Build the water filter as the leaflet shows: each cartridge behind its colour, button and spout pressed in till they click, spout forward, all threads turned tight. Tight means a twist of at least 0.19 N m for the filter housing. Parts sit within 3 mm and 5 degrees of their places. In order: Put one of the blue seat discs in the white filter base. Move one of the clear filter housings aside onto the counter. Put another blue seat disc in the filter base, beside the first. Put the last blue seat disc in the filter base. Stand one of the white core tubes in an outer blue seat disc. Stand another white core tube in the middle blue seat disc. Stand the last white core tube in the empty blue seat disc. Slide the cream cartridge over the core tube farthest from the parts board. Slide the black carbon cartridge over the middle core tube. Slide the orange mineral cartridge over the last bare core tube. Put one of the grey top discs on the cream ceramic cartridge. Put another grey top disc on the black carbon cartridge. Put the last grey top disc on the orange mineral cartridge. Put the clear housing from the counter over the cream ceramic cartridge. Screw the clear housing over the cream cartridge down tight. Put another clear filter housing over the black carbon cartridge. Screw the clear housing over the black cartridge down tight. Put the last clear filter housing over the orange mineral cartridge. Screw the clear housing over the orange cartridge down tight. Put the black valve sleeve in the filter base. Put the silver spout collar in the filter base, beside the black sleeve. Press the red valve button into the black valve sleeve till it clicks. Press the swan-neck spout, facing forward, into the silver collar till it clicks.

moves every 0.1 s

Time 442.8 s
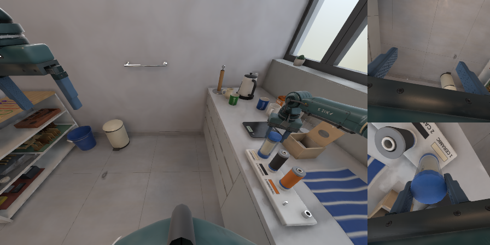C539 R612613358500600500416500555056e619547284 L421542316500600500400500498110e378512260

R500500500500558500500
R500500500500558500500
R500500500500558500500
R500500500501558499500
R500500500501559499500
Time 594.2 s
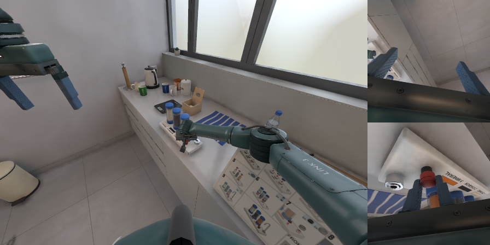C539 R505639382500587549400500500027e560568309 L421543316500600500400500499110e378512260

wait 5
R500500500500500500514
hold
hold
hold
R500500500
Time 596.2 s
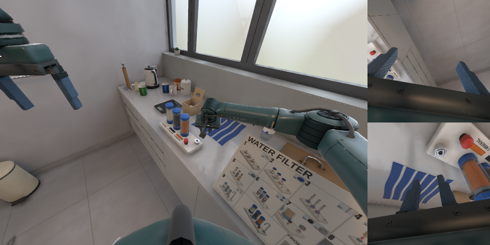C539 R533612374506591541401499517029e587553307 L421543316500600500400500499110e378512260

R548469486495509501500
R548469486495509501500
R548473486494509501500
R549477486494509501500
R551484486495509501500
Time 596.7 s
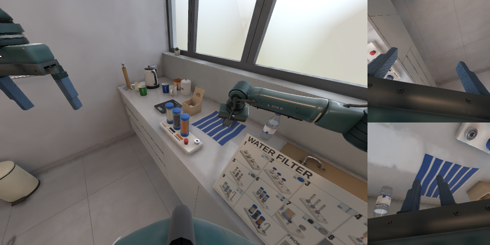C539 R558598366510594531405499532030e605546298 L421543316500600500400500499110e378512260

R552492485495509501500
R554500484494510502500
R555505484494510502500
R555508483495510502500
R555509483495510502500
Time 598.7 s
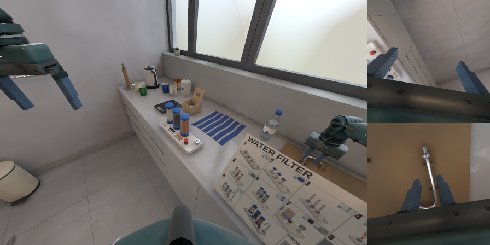C539 R651629339500600501439499579030e628555269 L421543316500600500400500498110e378512260

hold
R500500500
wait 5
R501500500
hold
hold
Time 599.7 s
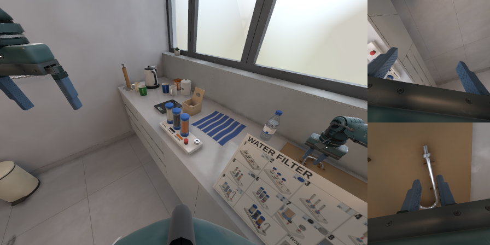C539 R651629339500600501439499579030e627555269 L421543316500600500400500499110e378512260

hold
R501503502500500499500
R503508504501500498500
R504518505501500497500
R505526506502500497500
R505532505502500497500
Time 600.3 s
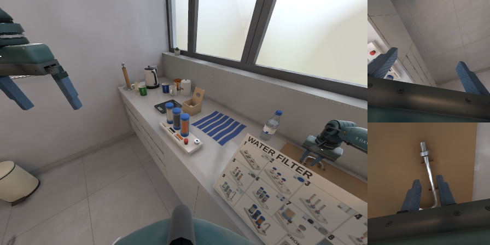C539 R653636341503600502439500579030e625558272 L421543316500600500400500499110e378512260

R504533504
R501529502501500499500
R500522501
R500514500
R500508500
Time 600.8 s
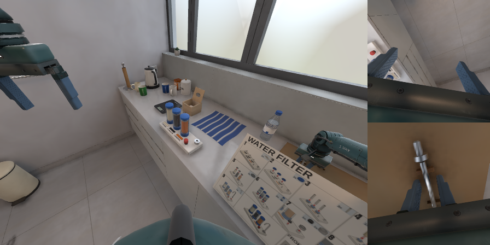C539 R654649341505600504439500580030e621565277 L421543316500600500400500499110e378512260

R500503500
hold
R500499500500500500470
R500500500
hold
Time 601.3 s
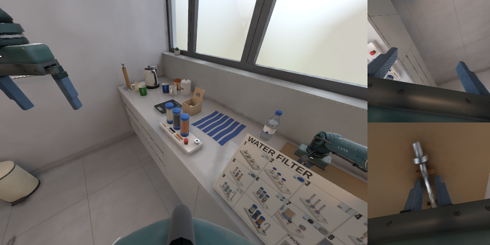C539 R654650342505600504439500580018e620565277 L421543316500600500400500498110e378512260

hold
hold
hold
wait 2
R499494500 L503499501500501498500
R497488501500499500500e506488495 L507498501500502496500
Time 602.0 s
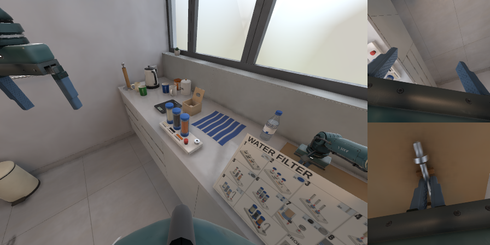C539 R653649341505600504439500579009e621565277 L421543316501600500400501499110e378512260

R491478502501496499500 L513496502499503493500
R483469503502494499500 L518493503499504489500
R473463504502491498500 L524491505499505486500
R465461506503488498500 L528490506499506483500
R460460507503486497500 L530489506499507482500
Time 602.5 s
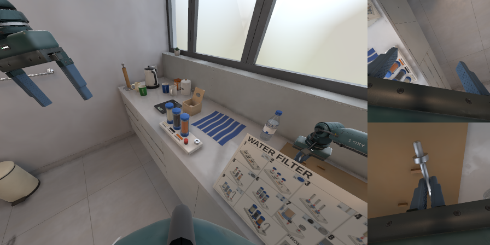C539 R643633343508599508429500571009e628554269 L431539319521598498402521507110e379512263

R460460507503485497500 L530489505499507482460e504499508
R458460508503485497500 L530488505498507482460
R458460508503486498500 L529488505497507483460
R458460507504486498500 L529488505497507483460
R459460506504485498500 L529488505496507483460
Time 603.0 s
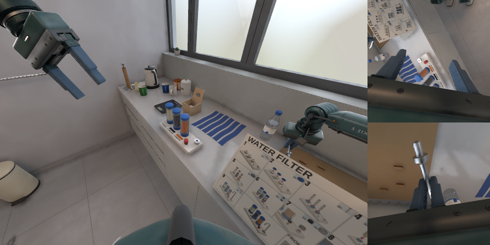C539 R621612347510598517414500550009e630548264 L447533321549586489415550517077e382512269

R459460505504485498500 L529487504496507482463
R458460504504485499500 L528487505496506483500e507502513
R458460503504485499500 L524489504496506485500e507501512
R458459503505485499500 L521491503497505487500
R459459503505485499500 L515493502498504490500
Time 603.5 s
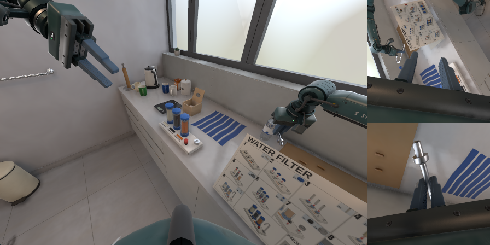C539 R600591349507596527403500525009e629544267 L460527323569568477435573521040e386514276

R458460502504485499500 L509496501498502494500
R456464501505485500500 L504498501
R455469499505484500500e493488512 L501499500500500499500
R454476497505483500500
R451481495506482501500
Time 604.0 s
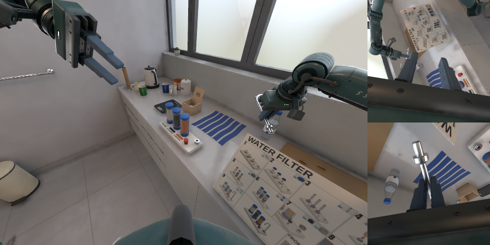C539 R577573349499593536400500497009e626538273 L463525324572564475440577521040e386515277

R450486493506481502500
R450488492506481502500
R449489490506481502500
R449489489506481502500
R450489486506481503500
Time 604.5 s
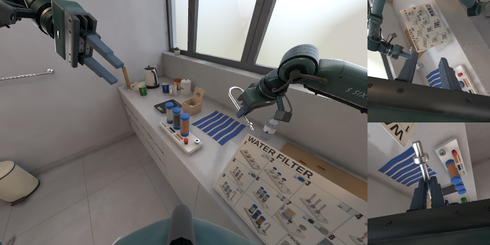C539 R551567344483589543407500464009e621537280 L463525324572564475440577521040e386514277

R451489484505481503500
R451489481505481504500
R452489480505481504500e489495513
R452489479505481504500e487494514
R453488478505481504500
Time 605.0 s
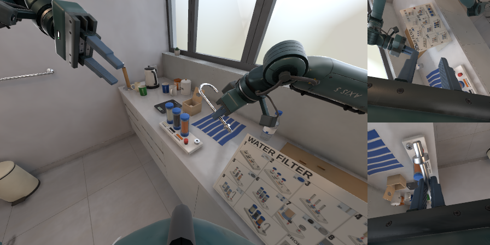C539 R526562334463583542425500434009e615535288 L463525324572564475440577521040e386515277

R453488477505481505500
R453488476504481506500
R454489474503481506500
R455489473503481506500
R459489475503483505500
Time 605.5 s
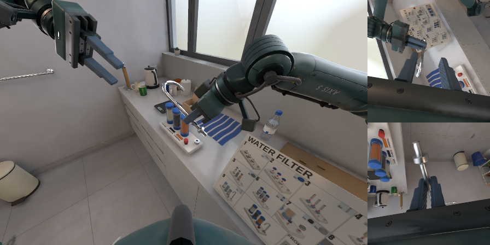C539 R501556321443576531451499413009e605535297 L463525324572564475440577521040e386515277

R465491478503485504500e481497513
R475494484502489503500e486497509
R485496490501494503500
R493498495500497502500
hold
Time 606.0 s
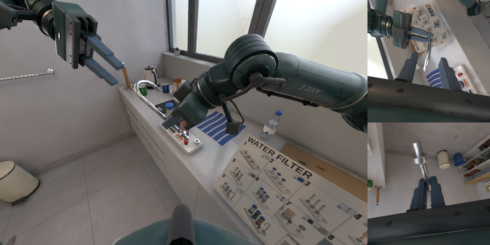C539 R490553314435572523467500406009e598535301 L463526324572564475440577521040e386515277

hold
hold
B501501497
B503506487
B507512473
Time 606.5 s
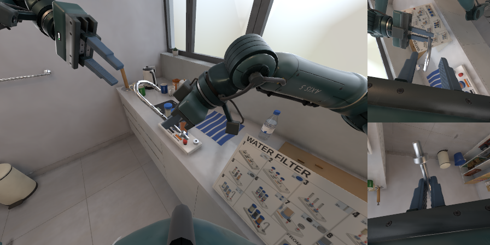C539 R490553314434572523467500406009e598535302 L463526324572564475439577521040e386515276

B511518459
B515523447
R500500501 B518527437
B521531429
B522533424
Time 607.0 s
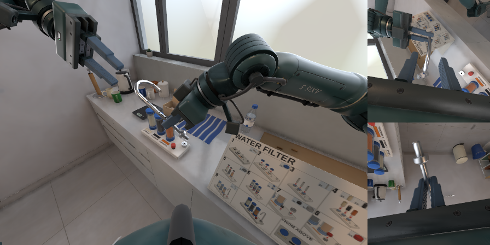C539 R490553314434572523467500406009e598535303 L463526324572564475439577521040e387515273

B522533422
B522532424
B521531427
B518528435
B516524443
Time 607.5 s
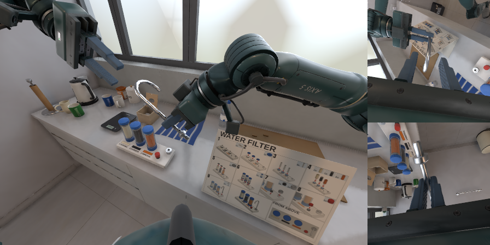C539 R490553314434572523467500406009e598535302 L463526324572564474440577521040e387515274

B513519455
B509513468
B504507483
hold
hold
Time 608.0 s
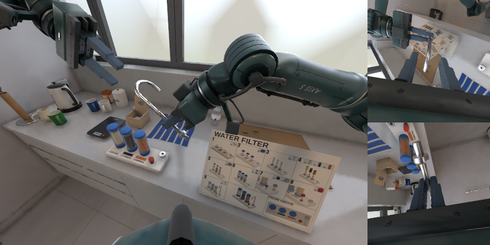C539 R490553314434572523467500406009e598535302 L463526324572564474440577521040e386515277

L500500500
hold
hold
hold
hold
L502502500
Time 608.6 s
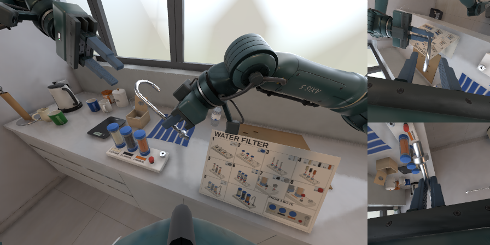C539 R490553314434572523467500406009e598535301 L463526324572564475440577521040e386515277

L504504500
L509508499
L513512498499501501500
L518516496
L520519495
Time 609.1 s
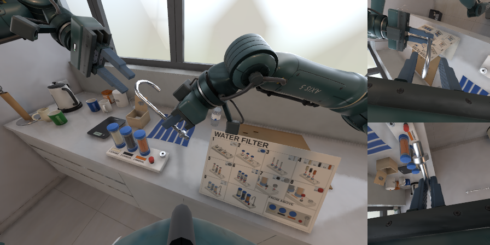C539 R490553314434572523467500406009e598535301 L469532323572565473439576521040e387516279

L521519494
L519517494
L515514494e502499502
L511511495
L507506497
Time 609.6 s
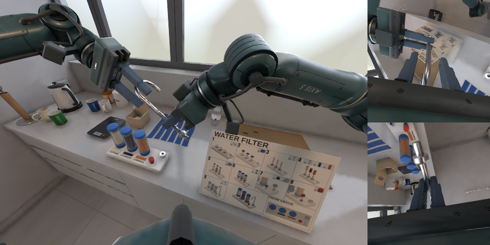C539 R490553314434572523467500406009e598535301 L477539320572565473439576521040e388517280

L504503499
hold
hold
L500500499500500500460
hold
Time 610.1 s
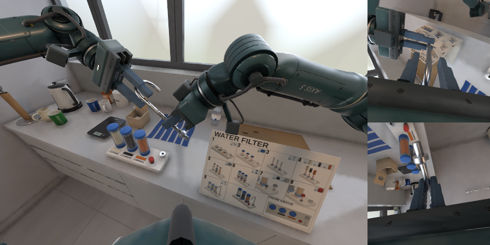C539 R490553314434572523467500406009e598535301 L478540320572565473439576521030e388517281

L500500500
hold
hold
hold
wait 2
R500500500500500500526
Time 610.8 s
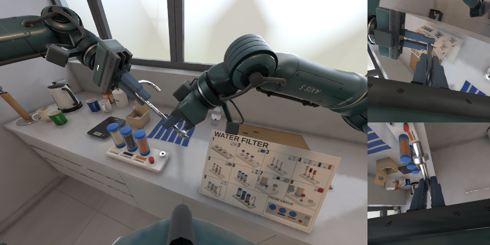C539 R490553314434572523467500406009e598535301 L478540320572564473439577521009e388517281

hold
hold
hold
hold
L500500500
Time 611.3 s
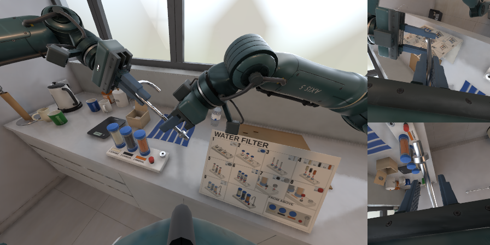C539 R490553314434572523467500406035e598535301 L478540320572565473439576521009e388517281

R502498499
R504496498
R509490497
R514484496
R518480494 L500500500500499500500
